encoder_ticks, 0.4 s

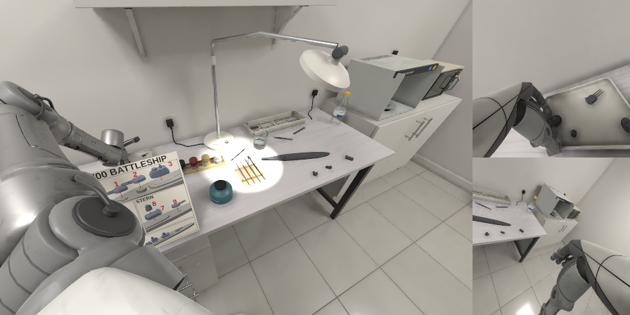R joints 53 68 -25 127 65 -98 58, 603 -301 357, 0 0 -100, 100 0 0, 104, tips 9 -10 133, 25 112 135, 7 113 135, -11 113 131. L joints 39 98 -105 80 48 -27 123, 348 889 10, 0 0 -100, -13 -99 0, 15, tips 16 -29 122, 17 -73 124, 7 -47 80, -11 -43 71. Torso joints 674. Base. Head 34 41. Camera 123 49 631, 62 42 -66, 57 -82 0
2656,2816,1766,3491,2790,932,2708,104,9,-10,133,25,112,135,7,113,135,-11,113,131,2497,3164,855,2954,2595,1744,3445,15,16,-29,122,17,-73,124,7,-47,80,-11,-43,71,674,0,0,2048,2440,2517

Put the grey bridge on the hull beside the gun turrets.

2656,2816,1766,3491,2790,932,2708,104,9,-10,133,25,112,135,7,113,135,-11,113,131,2497,3164,855,2954,2595,1744,3444,4,18,-36,122,18,-65,124,7,-47,80,-11,-44,71,674,0,0,2048,2440,2517
